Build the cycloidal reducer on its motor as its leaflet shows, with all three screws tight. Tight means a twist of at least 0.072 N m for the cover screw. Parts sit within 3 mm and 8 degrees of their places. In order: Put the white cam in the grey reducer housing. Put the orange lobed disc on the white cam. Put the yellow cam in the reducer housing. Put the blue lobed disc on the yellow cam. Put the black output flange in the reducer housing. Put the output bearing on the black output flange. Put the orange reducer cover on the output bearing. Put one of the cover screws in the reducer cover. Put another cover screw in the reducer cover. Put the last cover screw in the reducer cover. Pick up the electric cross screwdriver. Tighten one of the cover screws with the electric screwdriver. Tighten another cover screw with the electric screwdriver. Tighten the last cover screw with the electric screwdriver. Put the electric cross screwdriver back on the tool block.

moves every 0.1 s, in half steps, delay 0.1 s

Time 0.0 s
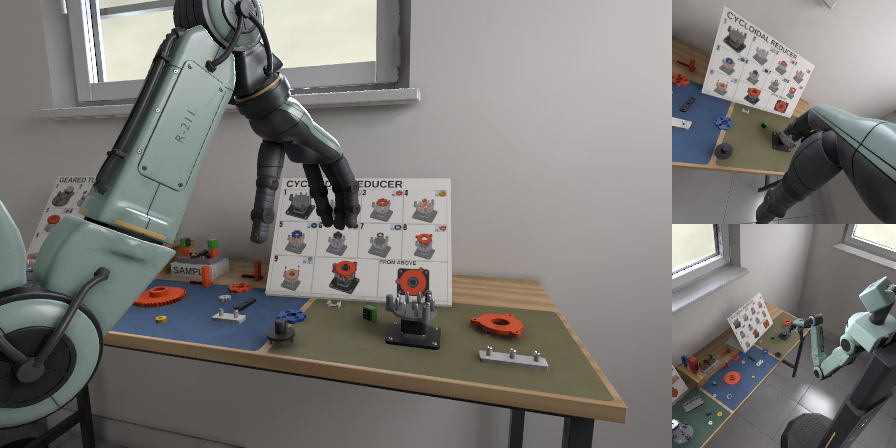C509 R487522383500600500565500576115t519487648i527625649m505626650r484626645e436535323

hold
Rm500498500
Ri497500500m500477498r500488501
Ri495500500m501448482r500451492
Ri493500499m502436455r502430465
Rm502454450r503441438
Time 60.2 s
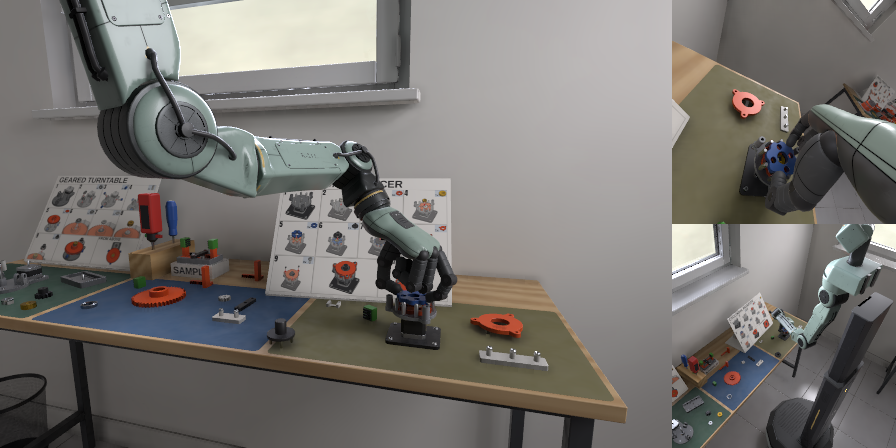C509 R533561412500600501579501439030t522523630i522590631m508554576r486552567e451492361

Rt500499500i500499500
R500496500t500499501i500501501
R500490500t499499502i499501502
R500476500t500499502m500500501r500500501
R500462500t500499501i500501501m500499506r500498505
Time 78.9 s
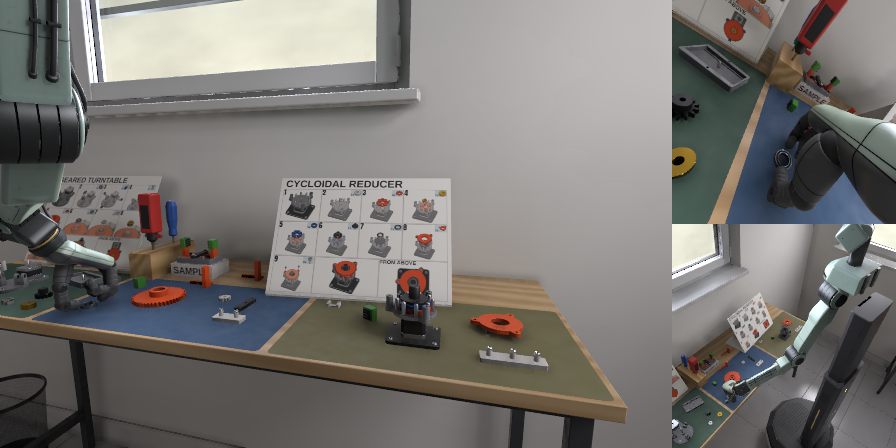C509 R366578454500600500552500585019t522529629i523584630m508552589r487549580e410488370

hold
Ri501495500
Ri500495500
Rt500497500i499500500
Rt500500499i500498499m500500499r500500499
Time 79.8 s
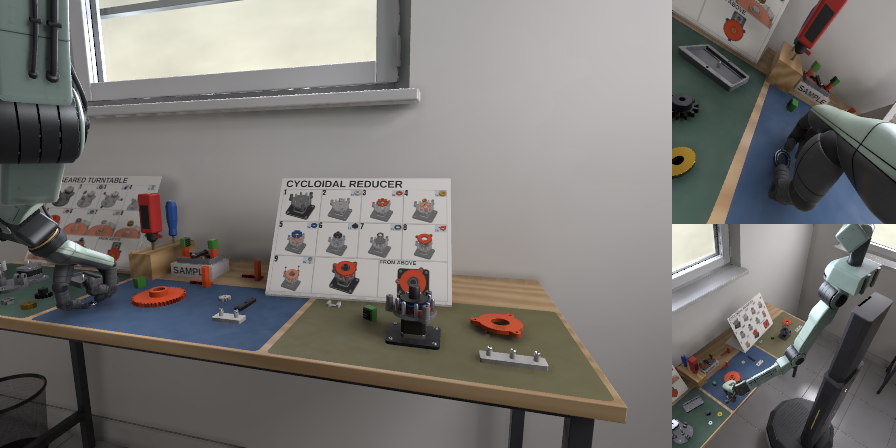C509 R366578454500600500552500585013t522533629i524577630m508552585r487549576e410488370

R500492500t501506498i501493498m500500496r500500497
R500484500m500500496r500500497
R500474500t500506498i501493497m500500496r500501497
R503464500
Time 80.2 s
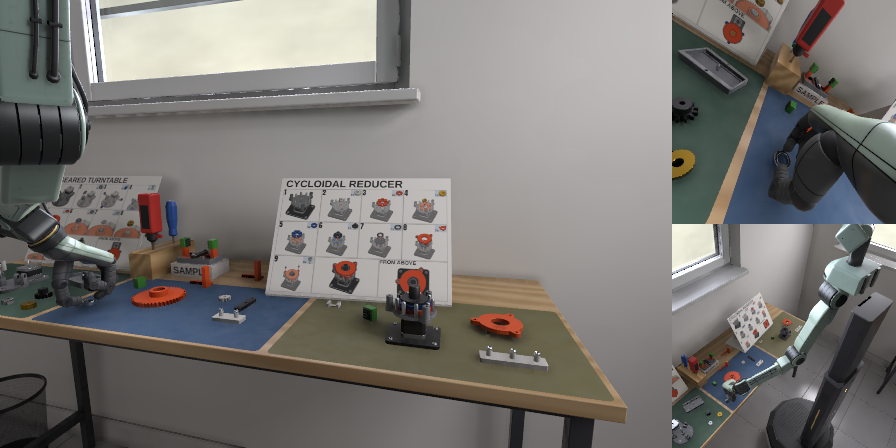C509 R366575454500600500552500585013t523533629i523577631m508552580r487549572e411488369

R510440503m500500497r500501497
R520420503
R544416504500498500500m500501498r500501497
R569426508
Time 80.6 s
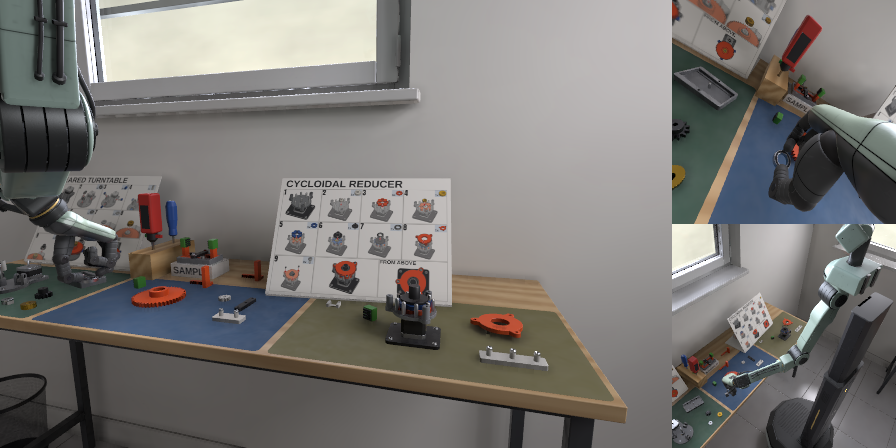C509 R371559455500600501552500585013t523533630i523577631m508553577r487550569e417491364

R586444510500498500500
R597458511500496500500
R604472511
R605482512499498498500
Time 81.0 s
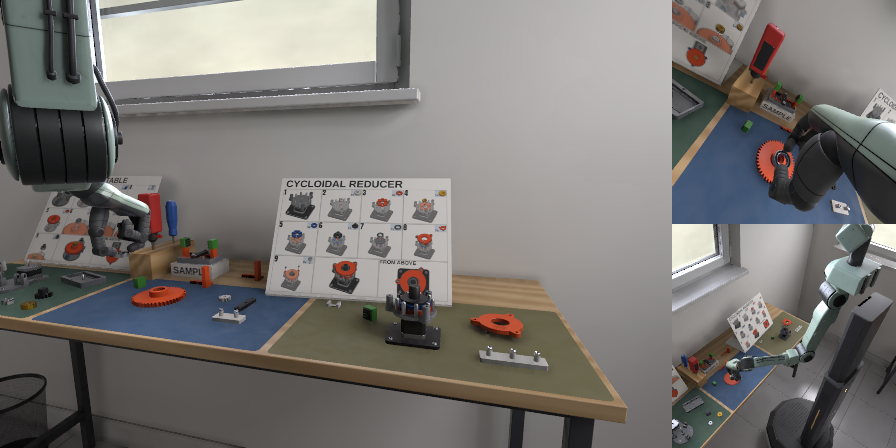C509 R391549457499600500550500587013t523533630i523577631m508553576r487551568e428494357

R605490512500498497500
R607496511502498499500
R607500508502498499500
R608500505500498497500
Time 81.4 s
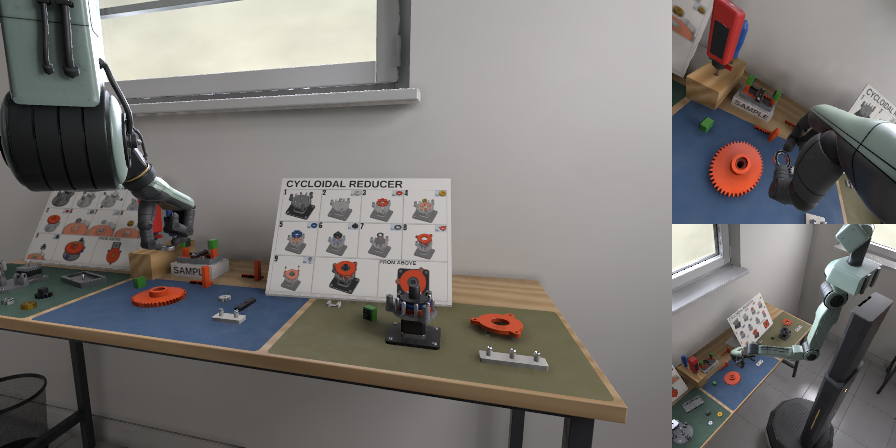C509 R415548460499600500548500588013t523533630i523577631m508553576r487551568e434495350

R608500503500498497500
R607500498502498499500
R606500494502498499500
R607500488
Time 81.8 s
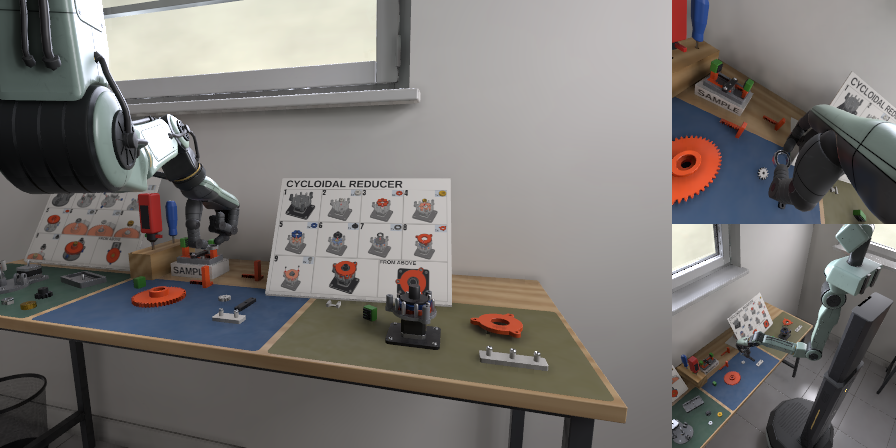C509 R438548460499600500546500589013t523533630i523577631m508553576r487551568e436495345

R606500484500498497500
R605500479
R603500474502498499500
R602500469502498499500
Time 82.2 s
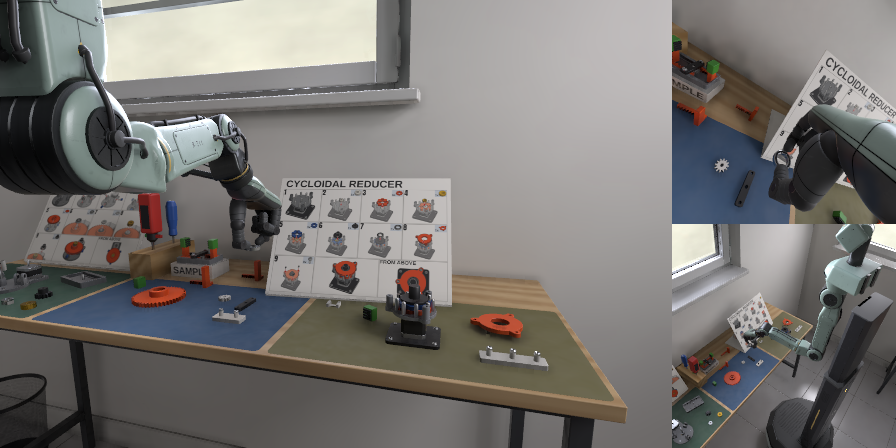C509 R462548455499600500544500590013t523533630i523577631m508553576r487551568e436495342

R600500463499498498500
R599500459499498498500
R597500453500498497500
R594500448
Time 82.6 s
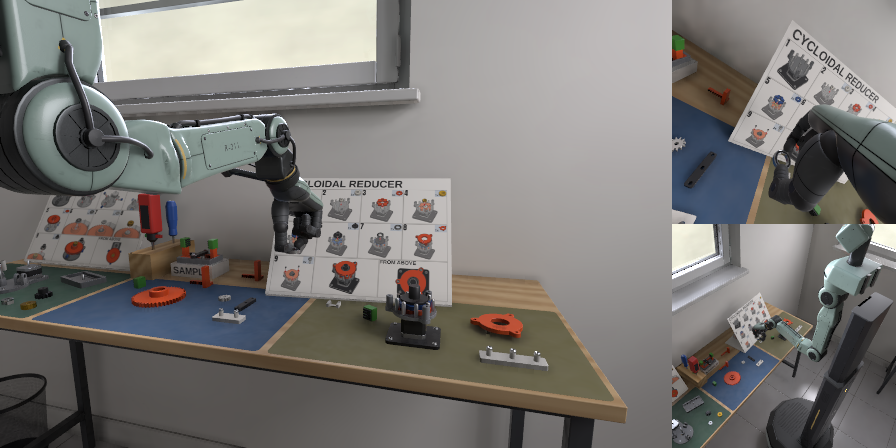C509 R484548447499600500543500591013t523533630i523577631m508553576r487551568e435495341

R591500445499498498500
R589500442
R589500442499498498500
R588500440499498498500
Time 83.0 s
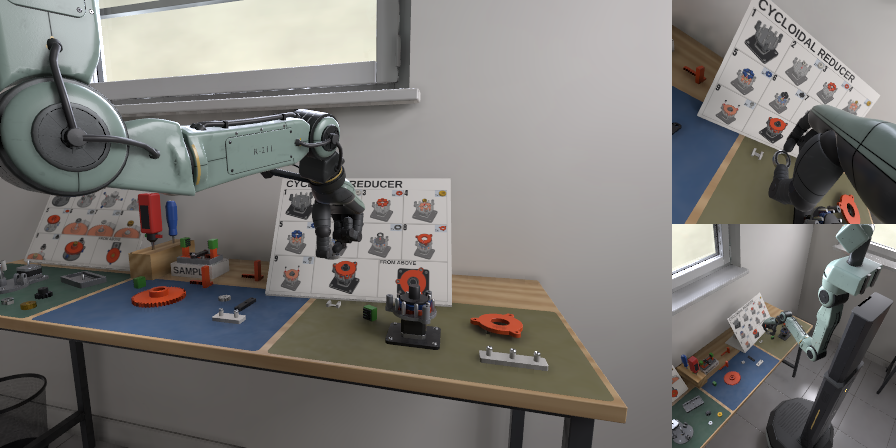C509 R504548434500600501541500591013t523533630i523577631m508553576r487551568e436495343

R588500440499498498500
R588500440499498498500
R586500441499498498500
R580500443497498500500
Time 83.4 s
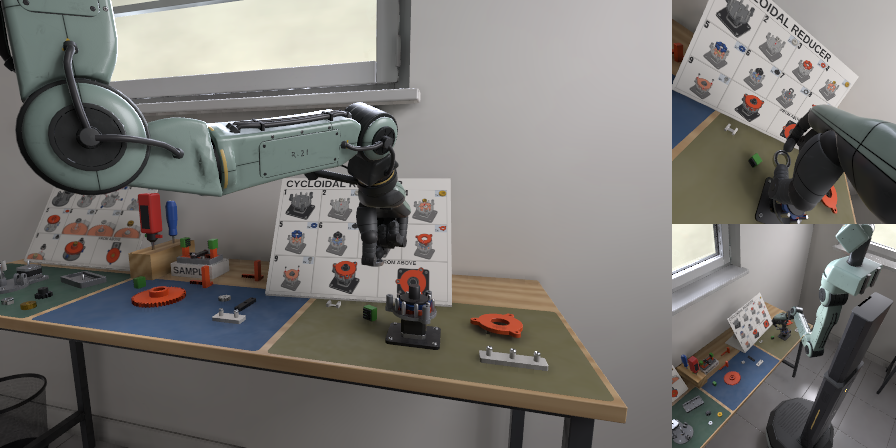C509 R524548421500600501539499592013t523533630i523577631m508553576r487551568e442495347

R567504453
R552508465
R528520481499500498500
R508528494
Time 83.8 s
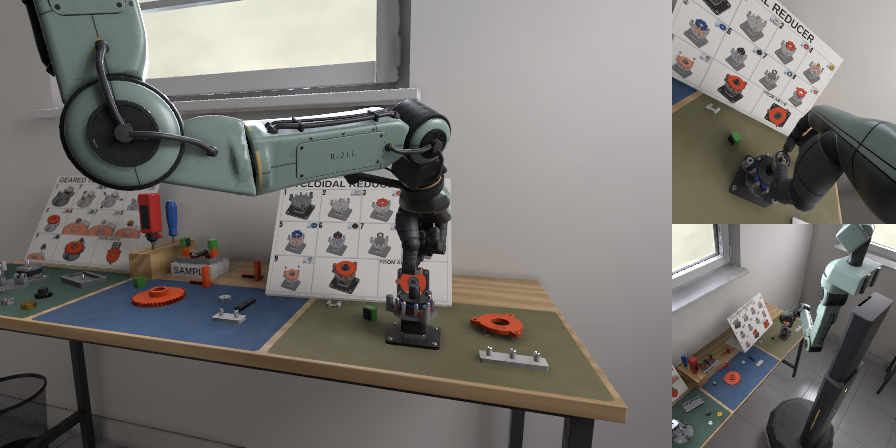C509 R535550413500600500538500592013t522533630i523577631m508553576r487551568e449494349

R500520500
Rt500505497i501494497m500501499r500501499
Rt500504498i501496498m500501500r500501500
Rt500503498m500500502r500500502
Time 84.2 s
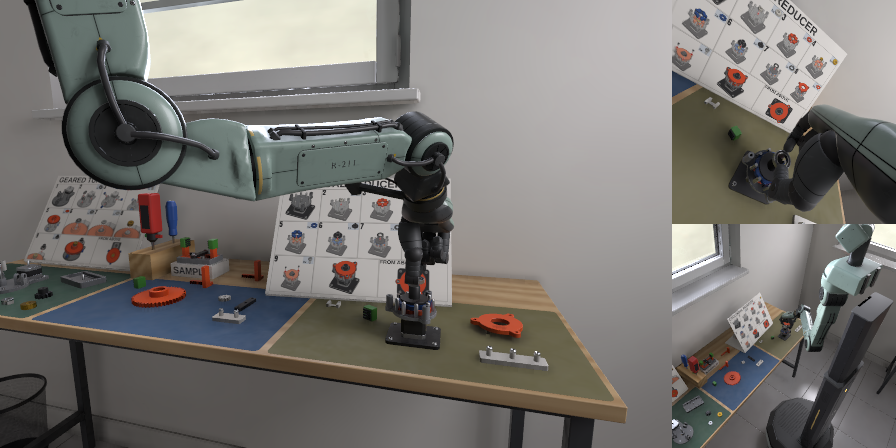C509 R535553413500600500538500592014t523533629i523577631m508554576r487552567e449494349

Rm500499503r500499503
R499504498m500499503r500499503
R498508497
R499510498
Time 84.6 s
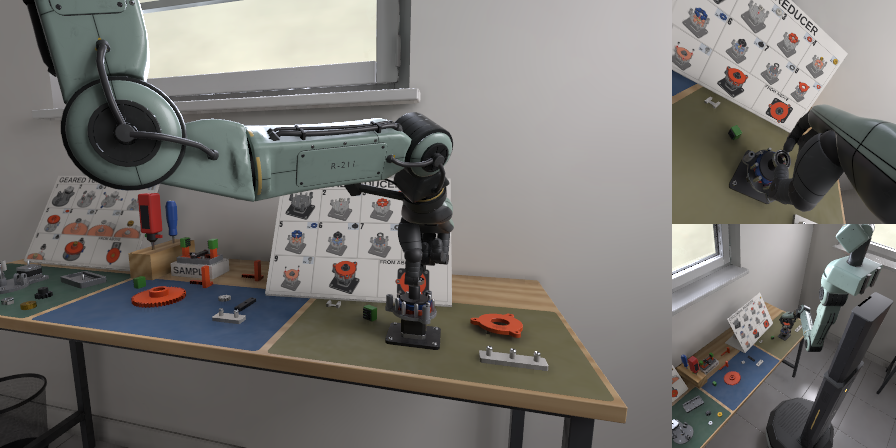C509 R535553413500600500538500592013t523533629i524577631m508553579r487550571e449494349

R500512500m500500501
R500512500
R500512500
R500512500m500500499
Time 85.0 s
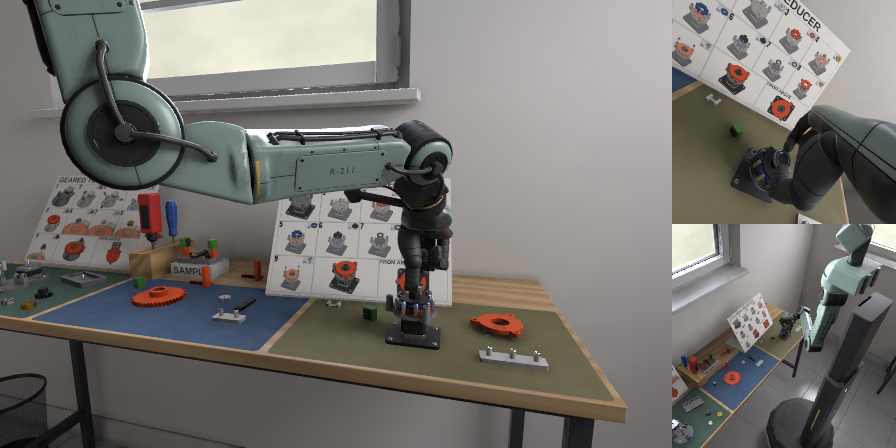C509 R535556413500600500538500592013t523533629i524577631m508553580r487550571e449494349

R500510500r500500499
R500510500
R500510500t500504498i501495498m500500499
R500508500
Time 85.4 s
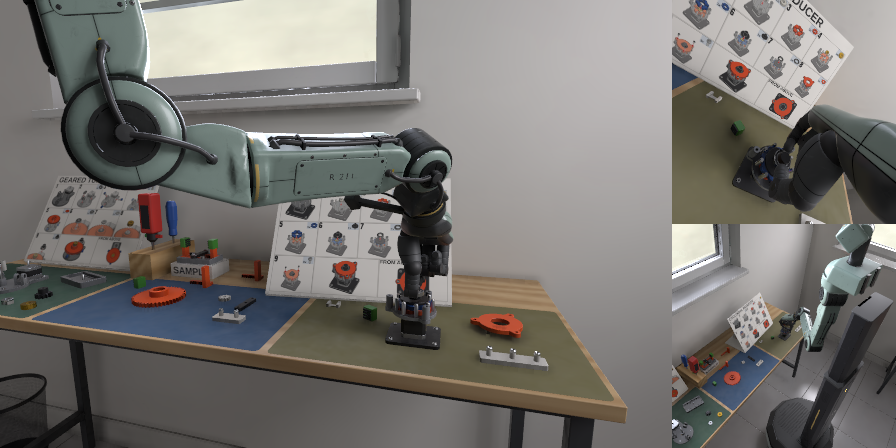C509 R535559413500600500539500592013t523533629i524577631m508553579r487550570e449494349

R500508500m500500499r500501499
hold
Rm500501499
Ri500494497m500501498r500500499
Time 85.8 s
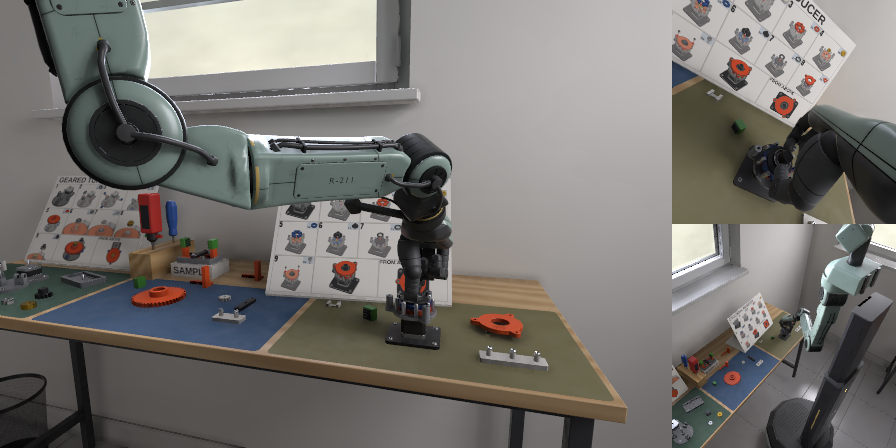C509 R535560413500600500538500592013t523533629i524577631m508553578r487551569e449494349

hold
Rt500503498i501496498
Rt500501500i501498500m500500501
Rt500499500i501500500r500500501
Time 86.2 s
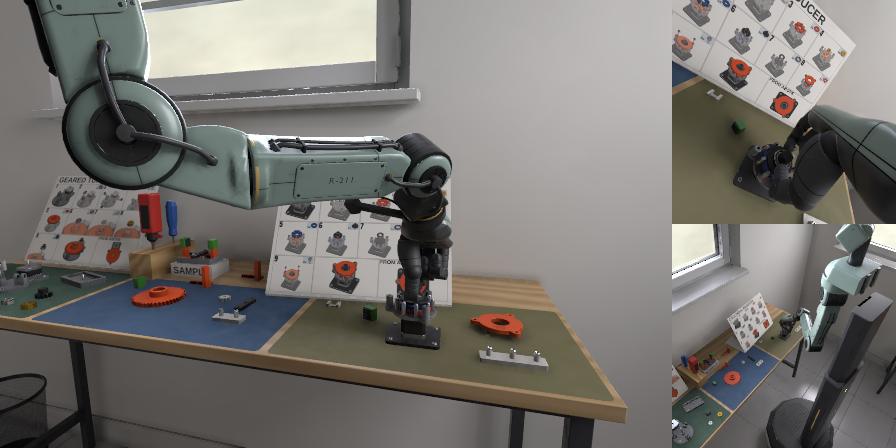C509 R535560413500600500538500592014t523533629i524577631m508554577r487551568e449494349

Ri500501500
Rt500499500i500502500
Rt500498500i499504500m500499503r500499502
Rt500497500i499505500m500499506r500498505
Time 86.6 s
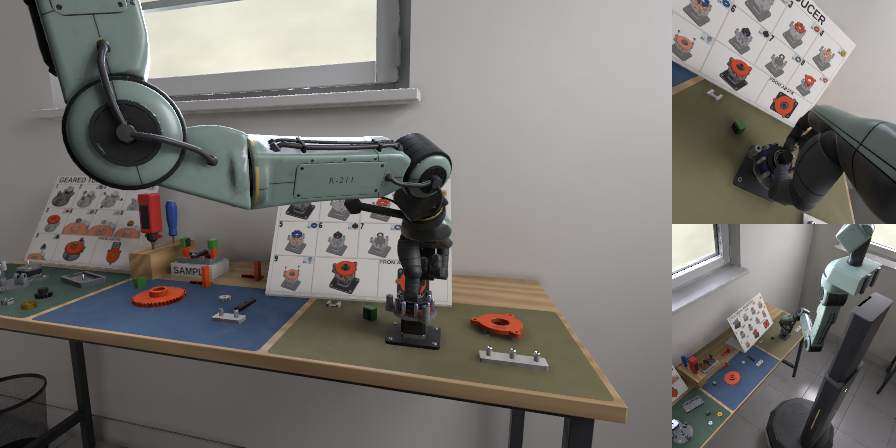C509 R535560413500600500538500592016t522532629i524579631m508554578r487551570e449494349

Rt500498499i499503499m500499509r500499506
Rr500499506
Rm500500505r500499505
Rm500500503r500499504
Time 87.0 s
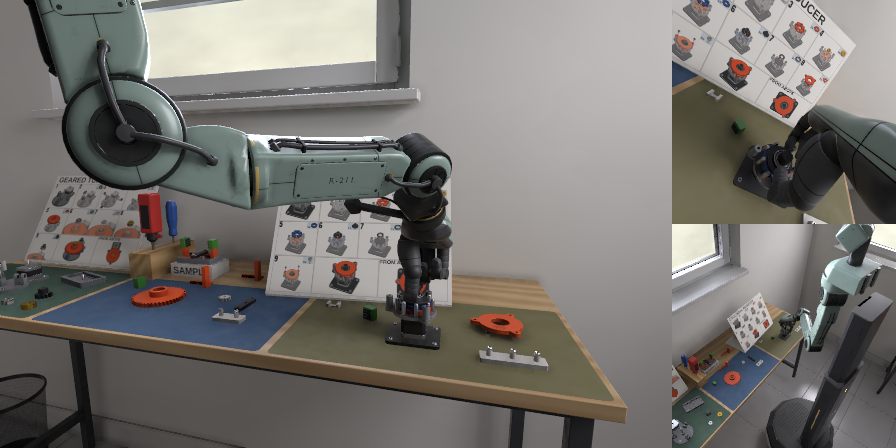C509 R535560413500600500538500592019t522530628i523582630m508553587r487549577e449494349

R500492500
R500482500
R498468501
R497460500
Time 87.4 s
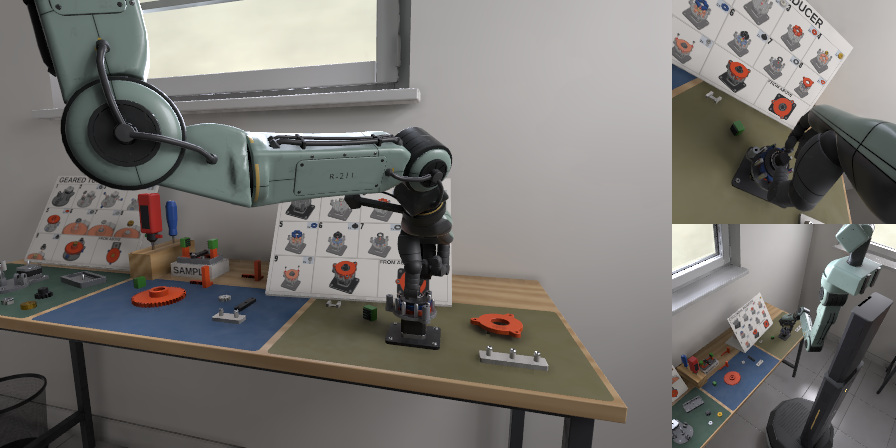C509 R535556413501600500538500592019t522530628i523582630m508553589r487549579e449494349

R500472500
hold
hold
hold
R515488503500510500500t500498500i500502500
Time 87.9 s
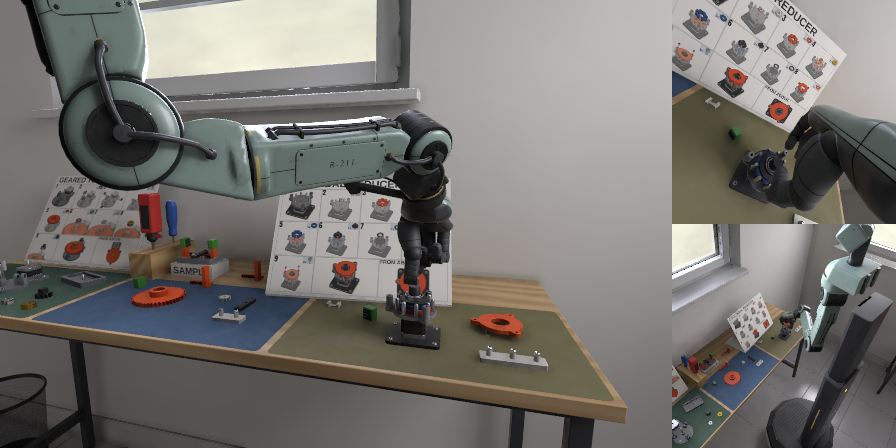C509 R535552413500600500539500592019t522530628i523582630m508553589r487549579e449494349

R534476504500520500500t500495500i499506500
R548482506500528500500t499492503i498509503
R556494507500532500500t497490509i497510509
R560500509500534500500t497490514i498510513
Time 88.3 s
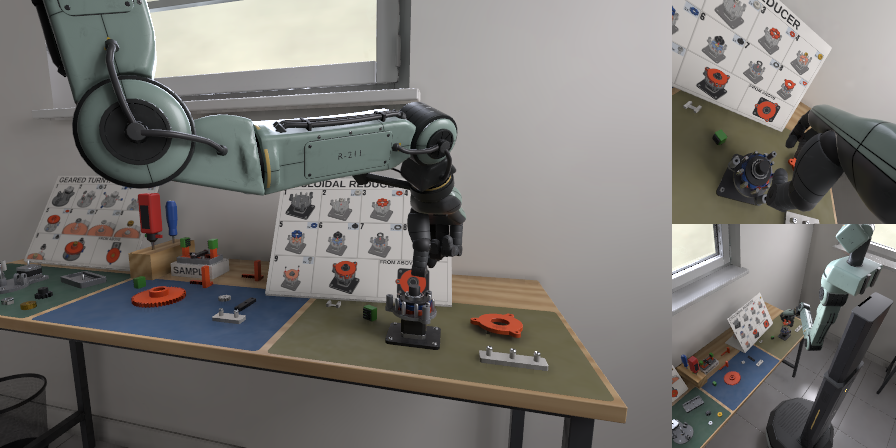C509 R543549414500600500553500585029t522523630i521590632m508553589r487549579e453493351

R562500508499534498500t498490515i499506514
R562500508499534498500t501490511i500509510
R560502509499534498500t501491505i500510505
R560506509500534497500t502493502i500509502
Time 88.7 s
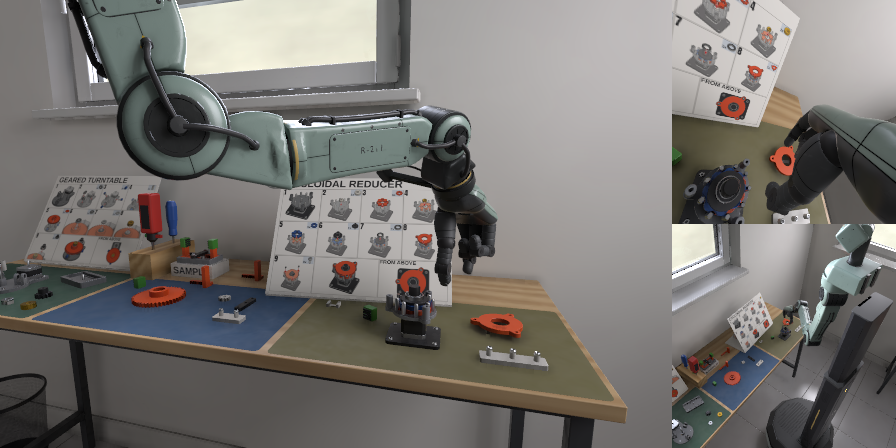C509 R557549416499600500573501568049t520509648i520603649m508553589r487549579e462491356

R559512508500534497500t500495501
R556518507499534498500t500496500
R553526507500536500500t499498500
R546536507499536498500t499499500
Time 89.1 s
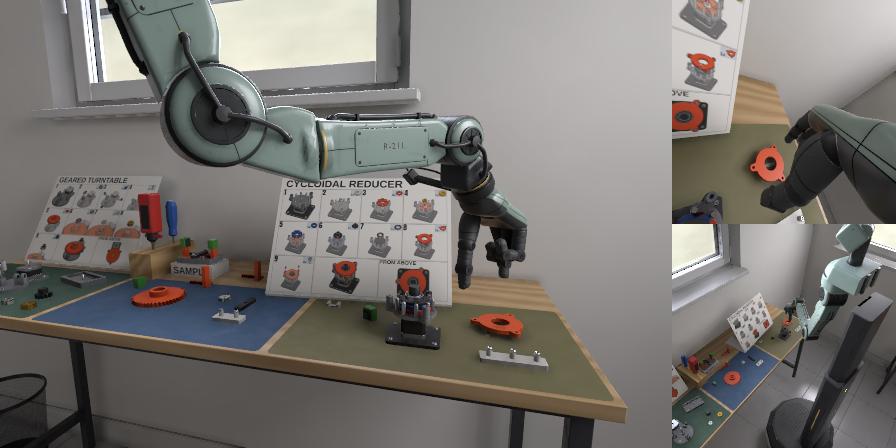C509 R570552418499600500588501547059t521503649i520610650m508553589r487549579e470487361

R536546505499532498500
R520550503500524497500
R506548501500518497500
R498532501
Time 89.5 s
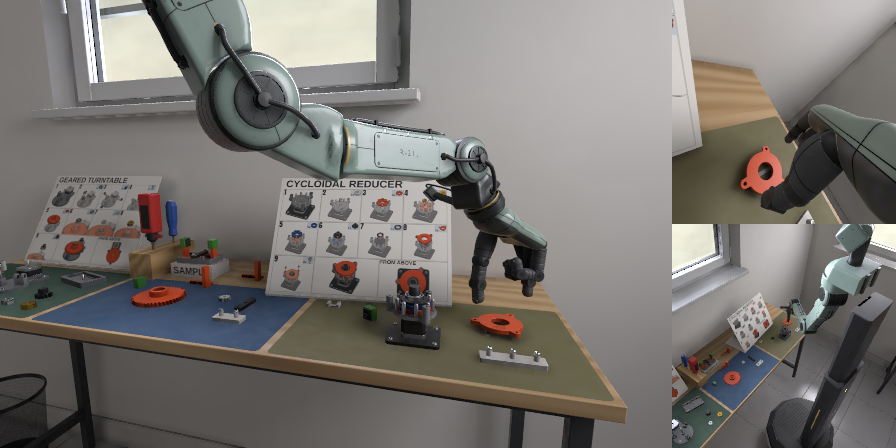C509 R576562418499600500596501526060t520502649i520610650m508553589r487549579e476484366

hold
hold
R499500498
hold
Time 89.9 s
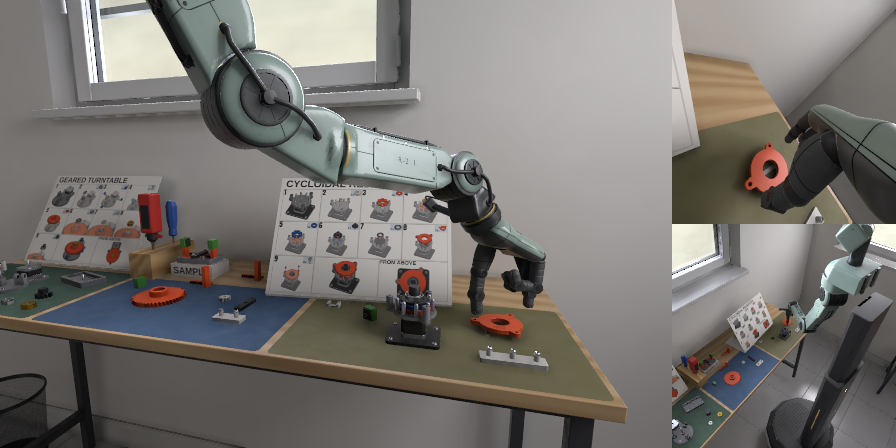C509 R576565418500600500597500524060t520502649i520610650m508553589r487549579e476484366

hold
R496516501500502500500
R493530500
R494534499500502500500
R497530500
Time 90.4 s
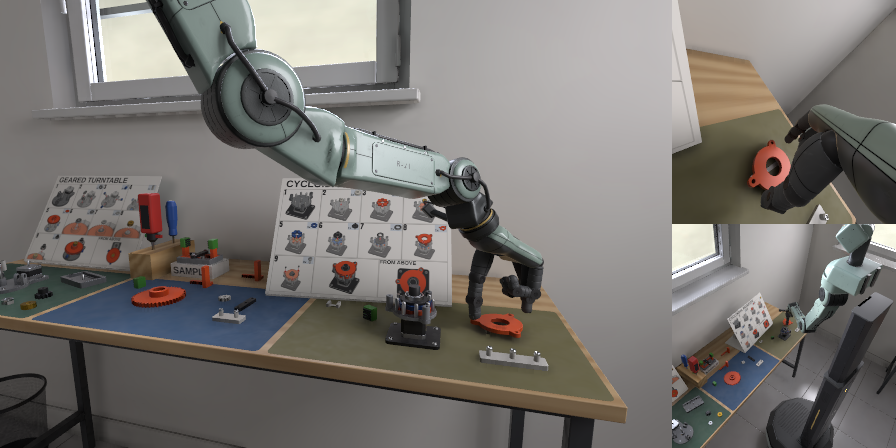C509 R575569418500600500597500523060t520502649i520610650m508553589r487549579e477484367

R499524498
R500518500
hold
hold
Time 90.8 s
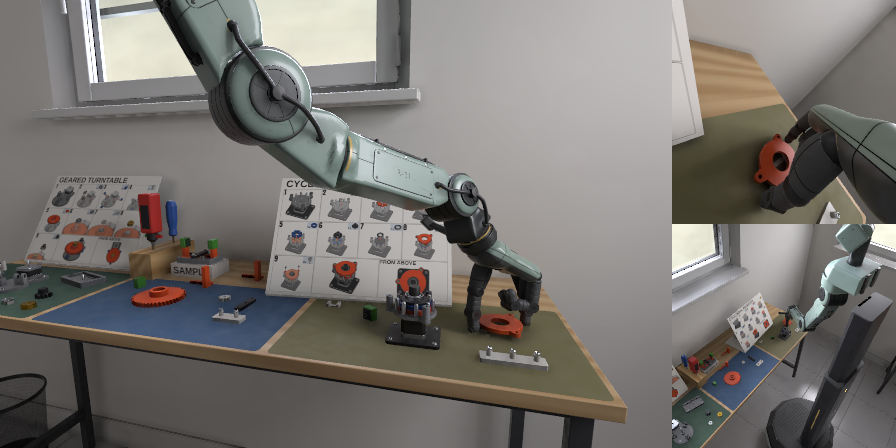C509 R575574418500600500597500523060t520502649i520610650m508553589r487549579e478482368

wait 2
Rt500501500i500499500
Rt500504500i500496500
hold
Rt500504500i500496500
Rt500504500i500496500
Rt500504500i500496500
Rt500504499i500496497
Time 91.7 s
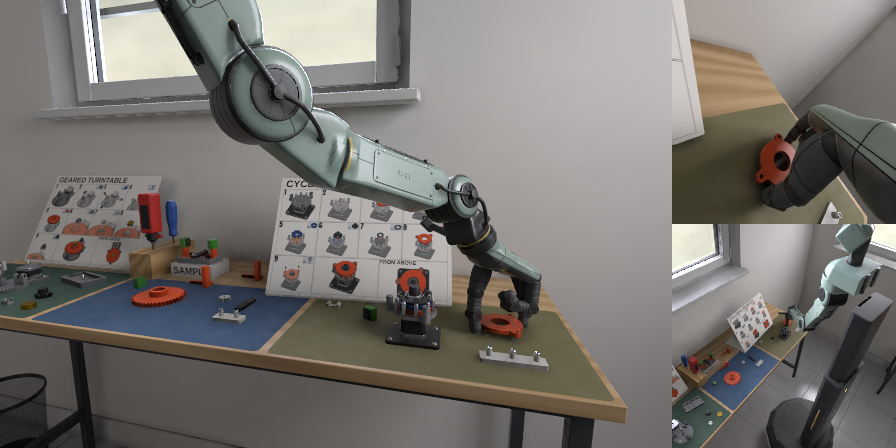C509 R575574418500600500597500523051t520508649i520604650m508553589r487549579e478483368

Rt500504497i500496495
Ri500498500
R500500500t500506501i501493502m500500499r500500499
Rt500511502i501487502m500500496r500500496
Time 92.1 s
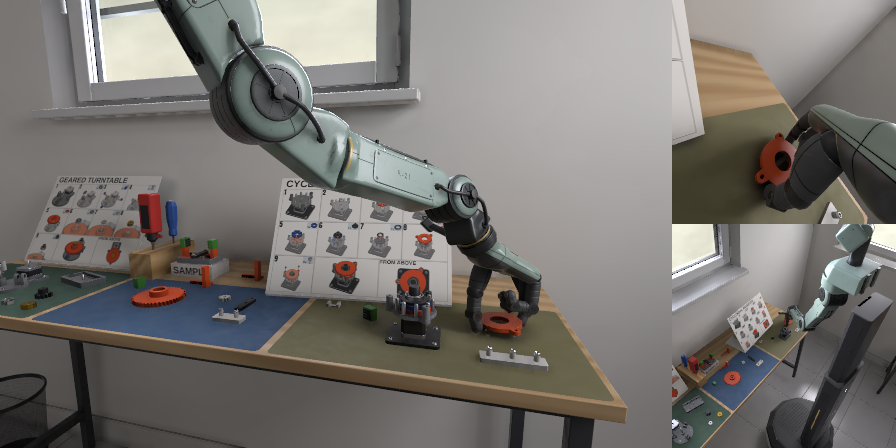C509 R575574418500600500597500523048t520511646i519602648m508553589r487549579e478483368

Rt500514501i501483500
Rt501515500m500500496r500500496
R500494500t501517499i501485496m500500496r500500497
R500484500m500500496r500500497
